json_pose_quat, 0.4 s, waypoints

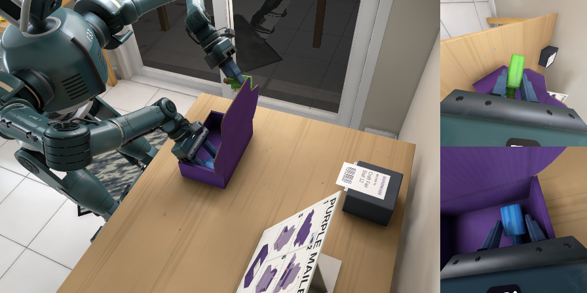R 511 -52 25, 62 -3 -78, -4 -100 1, 49. L 505 188 138, 66 -28 -70, 62 -32 72, 26. Base. Camera 854 -636 852, -31 59 -74, 92 38 -9
{"right": {"position": [0.511, -0.052, 0.025], "rotation": [0.010, 0.944, -0.018, 0.328], "gripper": 0.049}, "left": {"position": [0.505, 0.188, 0.138], "rotation": [0.319, 0.779, 0.490, 0.225], "gripper": 0.026}, "base": [0.000, 0.000, 0.000]}

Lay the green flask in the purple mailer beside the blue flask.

{"right": {"position": [0.496, -0.069, 0.111], "rotation": [-0.015, 0.940, -0.076, 0.331], "gripper": 0.059}, "left": {"position": [0.489, 0.103, 0.124], "rotation": [0.194, 0.888, 0.286, 0.304], "gripper": 0.022}}
